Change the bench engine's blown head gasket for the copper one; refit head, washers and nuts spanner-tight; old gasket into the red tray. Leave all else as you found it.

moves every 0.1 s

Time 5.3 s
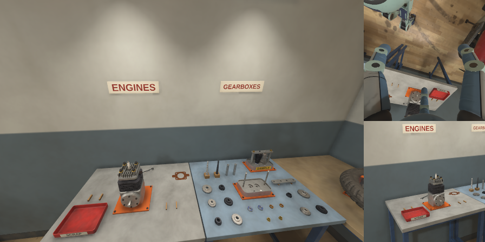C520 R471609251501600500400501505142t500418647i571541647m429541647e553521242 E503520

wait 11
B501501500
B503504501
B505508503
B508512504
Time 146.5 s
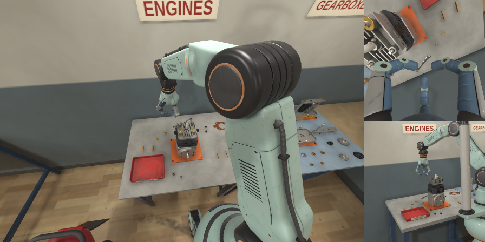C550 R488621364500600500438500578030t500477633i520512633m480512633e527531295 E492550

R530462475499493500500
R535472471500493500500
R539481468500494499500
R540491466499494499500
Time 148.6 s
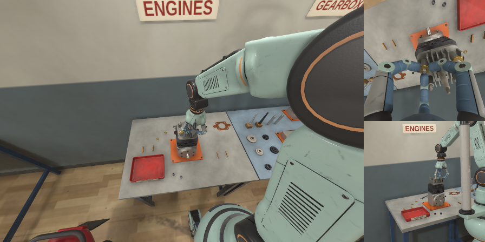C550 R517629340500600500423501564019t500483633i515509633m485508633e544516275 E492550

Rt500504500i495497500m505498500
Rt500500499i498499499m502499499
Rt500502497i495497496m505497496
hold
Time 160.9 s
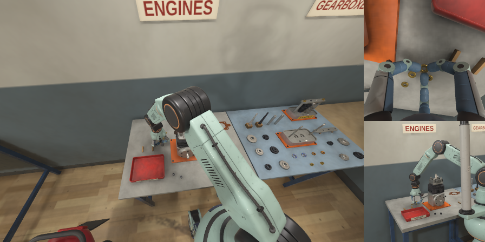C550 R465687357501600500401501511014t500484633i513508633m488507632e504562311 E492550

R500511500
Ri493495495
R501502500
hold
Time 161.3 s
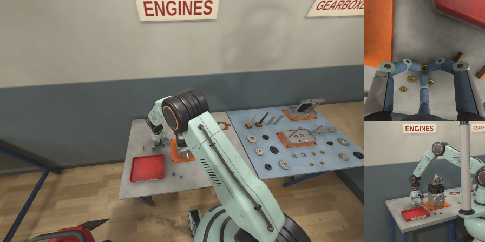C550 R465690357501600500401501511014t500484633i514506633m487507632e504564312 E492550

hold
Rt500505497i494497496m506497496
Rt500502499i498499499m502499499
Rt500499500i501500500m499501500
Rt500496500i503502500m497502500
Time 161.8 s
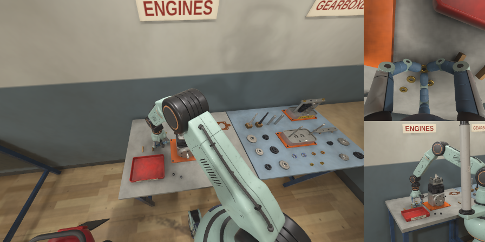C550 R465690357501600500401501511015t500484633i514506633m487507633e504564312 E492550

Rt500494500i505503500m495503500
Rt500493500i507505500m493504500
Ri505504500
Ri503503500
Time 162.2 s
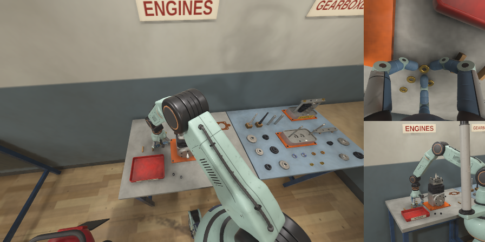C550 R465690357501600500401501511029t500477633i520510633m480511632e504564312 E492550

Ri501502500
hold
hold
hold
R500492500t500491501i510506504m490506504
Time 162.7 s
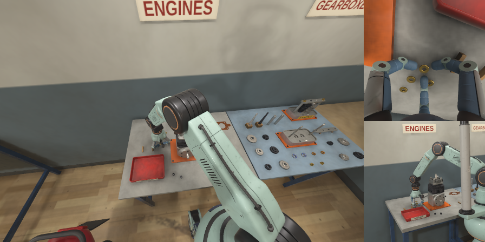C550 R465690357501600500401501511033t500476633i521512633m479512633e504564312 E492550

R500482500t500487509i516509512m484510512
R500472500500501500500t500473513i528517513m471517513
R500466500500504500500t500464511i528517508m471517508
R501461500499510500500t500470505i523513503m477513503
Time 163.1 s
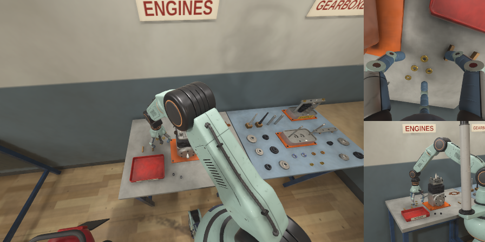C550 R465677357501600500401501515103t500441647i552530647m448530647e506557309 E492550

R502459500499516500500i513507500
R504458499500519500500t500494499
R506457498500519500500
R509458498500519500500
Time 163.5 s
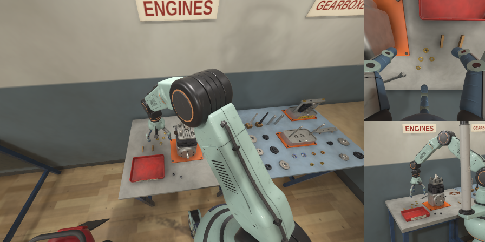C550 R467658356501600500409501541123t500431647i560535647m440535647e511546303 E492550

R511460498499519500500
R512460497499519500500
R513460497500519500500
R514459496500519500500
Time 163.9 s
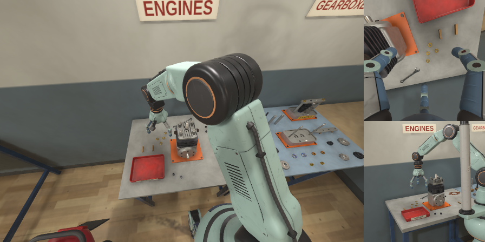C550 R473641355500600500425500566123t500430647i560535647m440535647e518536297 E492550

R515460496500519500500
R516462496499519500500
R517462496499519500500
R519462496500519500500
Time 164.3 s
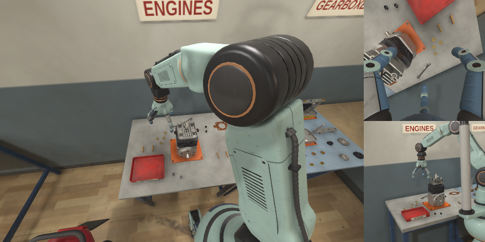C550 R480624353500600500447500585123t500430647i560535647m440535647e526528290 E492550

R522464495500519499500
R526468494499519499500
R530473493499519500500
R535482492500519500500
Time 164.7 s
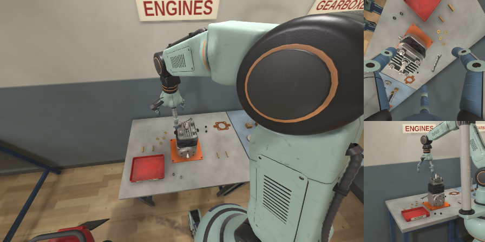C550 R492611350500600499473500596123t500430647i560535647m440535647e534521282 E492550

R538491491500517500500
R536499491500512500500
R530505492
R520511495499501499500
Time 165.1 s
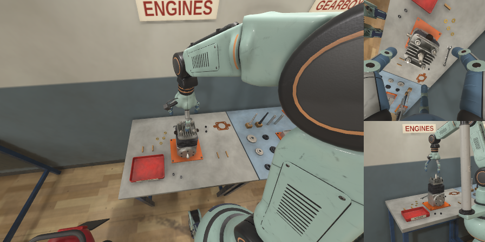C550 R506611347499600500487500599123t500430647i560535647m440535647e541517275 E492550

R509515498
R503512500
hold
hold
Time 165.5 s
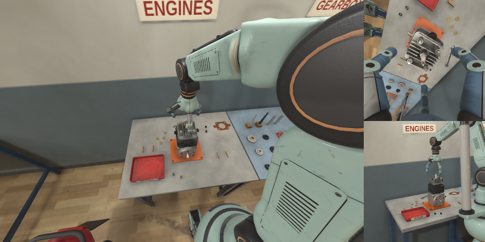C550 R508615347500600499487501599123t500430647i560535647m440535647e542517276 E492550

hold
R500512499t500503500i498499500m502499500
R500524498t500508501i491495501m508496501
R501530499t500503500i497499500m502499500
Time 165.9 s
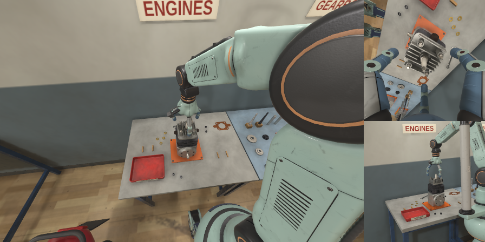C550 R508622346500600499487501599113t500435647i556532647m444532647e541518277 E492550

R500529500t500507501i492495501m508495501
R500524500t500499500i499499500m501499500
R500516499t500504500i492495500m508495500
R500508499t500496499i503503499m497503499
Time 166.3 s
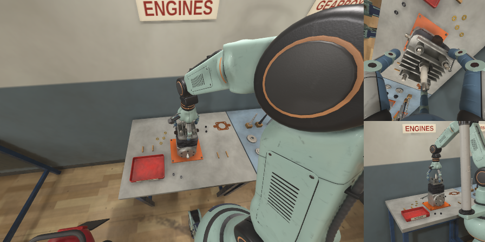C550 R508631346500600499487501599107t500438647i554530647m446530647e539520281 E492550

Ri504504499m496504499
Rm495504499
Rm498502500
Rt500508500i495497500m504497500
Rt500508500m504497500
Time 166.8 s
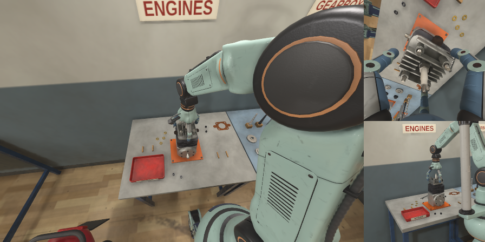C550 R508631346500600499487501599115t500436647i557533646m443533647e539520282 E492550

Rt500505500i495497500m504497500
Ri499499500m505498500
Rt500499500m501500500
Rt500501500
Rt500502500
Rt500503500
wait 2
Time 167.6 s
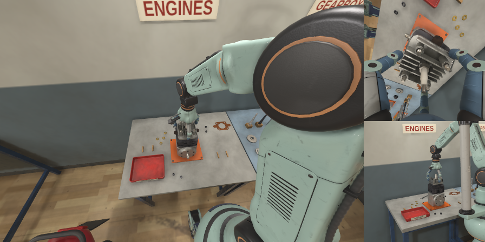C550 R508631346500600499487501599106t500444647i555531646m445531646e539520282 E492550

Rt500501500
hold
Rt500502500i491495501m508495501
Rt500516499i473485499m526485499
Rt500529496i458476492m542476492
Rt500533494i453475488m546475488
Rm546478488
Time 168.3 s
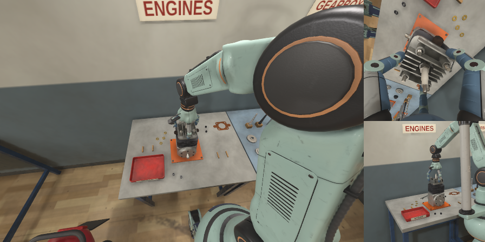C550 R508631346500600499487501599096t500449647i552526647m447526647e539520282 E492550

Ri453479487m547480487
Ri453480487
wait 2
R500497501
R500493501i453481487m548481487
R500488501
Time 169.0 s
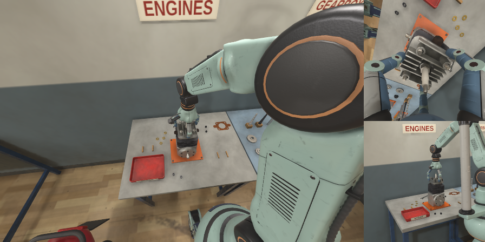C550 R508629346500600498487502599096t500449647i552526647m448526647e539520281 E492550

R500483501
R500479501
R500475501t500528494i452481487
R500471501
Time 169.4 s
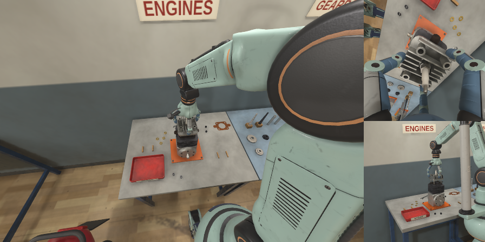C550 R508621346500600498487502599096t500450647i552526647m448527647e541518278 E492550

R500473502501500500500
R500483501
Rt500526495i451481487m549481487
R500498500
hold
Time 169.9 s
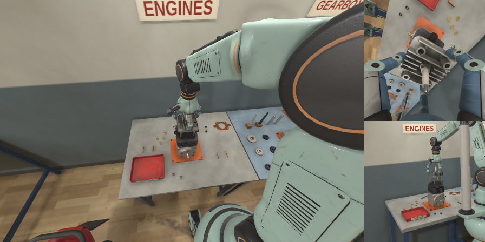C550 R508615346500600499487501599095t500450647i552527647m448527647e542517275 E492550

R501498500
R509497502
R518496505t500525495i450482486
R528496508499500500500
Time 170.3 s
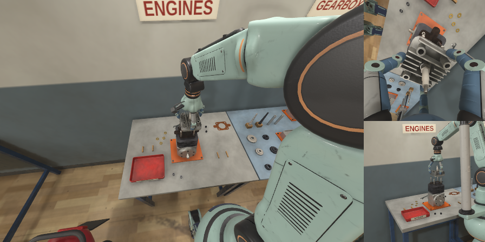C550 R512615347500600499487501599095t500450647i552527647m448527647e543517275 E492550

R537498510
R544503512i451482487m549483488
R549509512
R547520512
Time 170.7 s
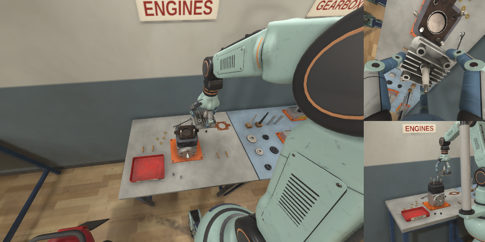C550 R532618353499600498487502599096t500450647i552527647m448528647e547517277 E492550

R541531511t500524495i450483486m550482487
R533542508
R525548506t500523495i451483487m549483487
R520551505
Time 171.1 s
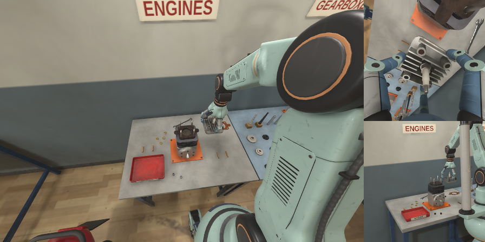C550 R546637356499600498487502599095t500451646i552528647m448528647e550521286 E492550

R516552504
R513552503
R510550502
R507547501
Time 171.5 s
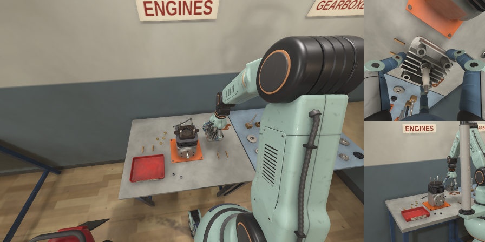C550 R551657358500600498487502599095t500451646i552528647m447528647e551530300 E492550

R503544500t500521496i451483487m550483487
R501538500
R500532500
R500525500
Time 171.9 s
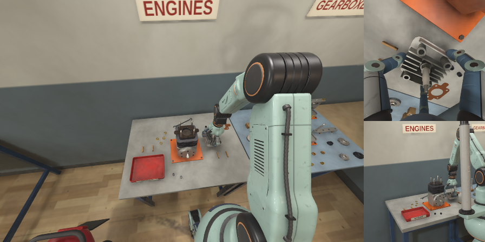C550 R552676358500600498487502599096t500451646i552528647m448528647e552540311 E492550

R500520499
R500515499
R499511500t500520497i450484487m550484487
hold
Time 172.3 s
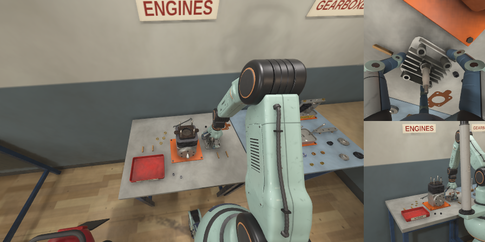C550 R552682358500600498487502599096t500451647i552528647m447528647e551544315 E492550

R500500500
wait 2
R500500500t500515498i462484493m539484493
Rt500505500i486496500m514496500
Rt500499500i501501500m499501500
Rt500497500i502502500m498502500
Rt500495499i504503500m496503500
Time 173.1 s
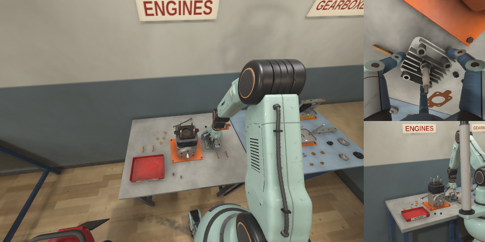C550 R552682358500600498487501599101t500448647i554529647m445529647e551545316 E492550

Rt500484499i509506500m491507500
Rt500486500i508506500
Rt500492500i502502500m498503500
Ri496499500m505498500
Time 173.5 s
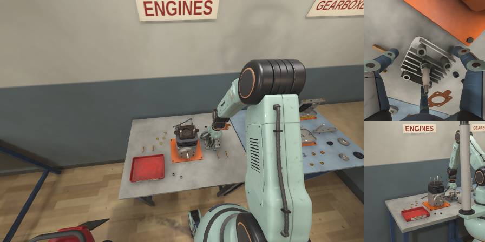C550 R552682358500600498487501599123t500434647i562535647m437535647e551545315 E492550

hold
hold
R500488500t500506500i496498500m504498500
R500475500500501500500t500510500i490495500m510495500
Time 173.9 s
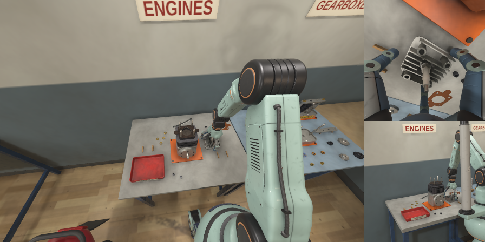C550 R552680358500600499487501599114t500436646i557533647m443532647e551543314 E492550

R500469499500506500500t500509500i490495500m510495500
R500469499500511500500t500507500i490494500m510495500
R500469500500516500500t500505500i490494500m510494500
R499470500499518500500t500504500i490494499m510494499
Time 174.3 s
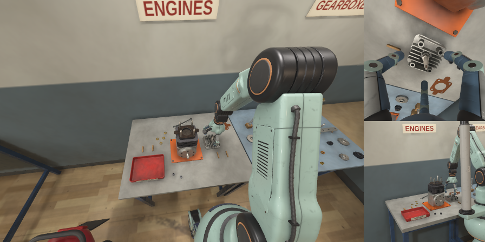C550 R552669358500600499499501600091t500446646i546527647m454527647e552535306 E492550

R497471500499519500500t500506500i490494495m510494495
R496471499500519500500t500507500i490494490m510494490
R495472498500518500500t500511495i489494487m511493487
R494473498500518500500t500512492i491495491m509495491
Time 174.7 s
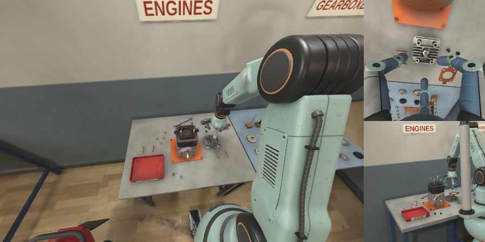C550 R550654357500600499530501595060t500455645i530518637m470517637e551529299 E492550

R493473499500519500500t500512489i497498495m503498495
R492473498500519500500t500511492i501500500m499501500
R491473497500519500500t500508497i493496496m507496496
R490473497500518501500t500497502i498499500m502499500
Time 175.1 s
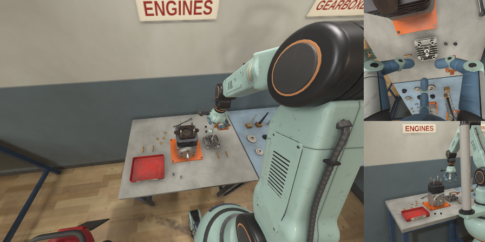C550 R547644357500600499553501585046t500469635i527515633m473516633e550524291 E492550

R489473497500518501500t500498498
R489474497500519500500t500500497
R488475497500519500500t500504497
R487475496500518500500t500506498i491495495m509495495
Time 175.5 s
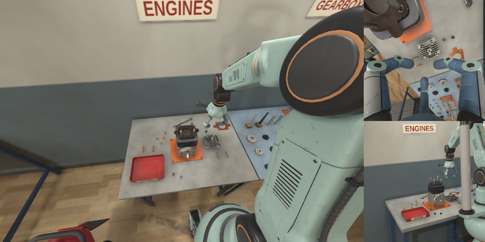C550 R542632355499600500575501567043t500469633i525514633m475514633e549520284 E492550

R486475495500518501500t500502500i501500500m499500500
R484477495500519501500i502501501m498501501
R481480495499519500500
R478482494500519500500t500499500
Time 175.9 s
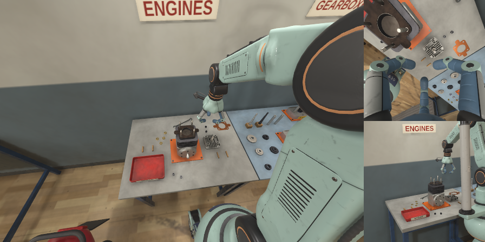C550 R534621353499600500592501540040t500472633i524514632m476514632e548517278 E492550

R476488493500518501500
R474493492500518501500
R473499492500514500500
R474503492500509500500
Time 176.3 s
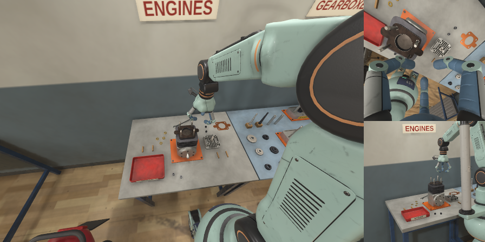C550 R524617349499600501599501516041t500471633i525514633m475514633e546516274 E492550

R481510494
R488514496
R495510499
hold
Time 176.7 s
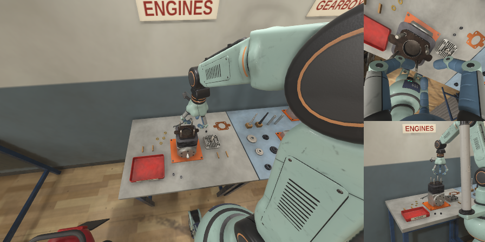C550 R518622347499600501599501512041t500471633i525514633m475514633e544517276 E492550

hold
hold
R500509500500500498500
R499519499500500496500
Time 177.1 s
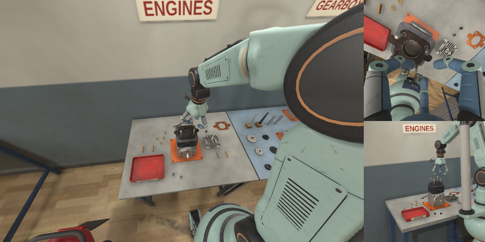C550 R518622348499600501599501513041t500471633i525514633m475514633e544517277 E492550

R499524499499500496500
R499523500499500496500
R499522500500500495500
R499521499500500495500
